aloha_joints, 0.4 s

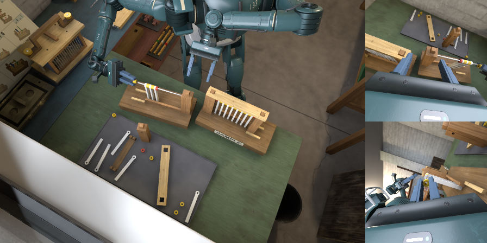R joints 101 132 -123 101 1 77 -56, 240 -461 1017, 68 72 14, 44 -26 -86, 15. L joints 118 -11 -89 109 -115 78 -82, 327 -202 1101, 63 -40 -66, -52 -85 2, 68. Torso joints 383. Base. Camera 825 -390 1907, -37 10 -92, 22 98 1
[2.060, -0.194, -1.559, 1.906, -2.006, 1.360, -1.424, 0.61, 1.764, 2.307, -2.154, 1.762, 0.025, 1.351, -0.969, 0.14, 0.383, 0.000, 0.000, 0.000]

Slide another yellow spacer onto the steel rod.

[2.060, -0.194, -1.559, 1.906, -2.005, 1.360, -1.424, 0.61, 1.769, 2.298, -2.163, 1.832, 0.029, 1.271, -0.978, 0.00, 0.383, 0.000, 0.000, 0.000]
